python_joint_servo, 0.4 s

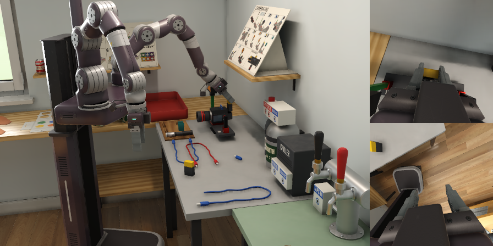R joints 38 -2 47 106 0 30 -45, 293 -367 228, 0 1 -100, 12 -99 -1, 71. L joints 33 43 21 92 -27 -18 17, 537 461 168, 60 22 -76, 35 -94 0, 37. Torso joints 738. Base. Camera 747 -1725 766, -20 93 -31, 98 19 -4
right.servo_j([0.660, -0.042, 0.813, 1.851, 0.007, 0.525, -0.788])
right.gripper.move(0.071)
left.servo_j([0.575, 0.757, 0.363, 1.612, -0.474, -0.313, 0.291])
left.gripper.move(0.037)
torso.move(0.738)
base.move(0.000, 0.000, 0.000)

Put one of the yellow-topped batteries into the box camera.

left.servo_j([0.579, 0.764, 0.376, 1.614, -0.467, -0.327, 0.281])
left.gripper.move(0.033)
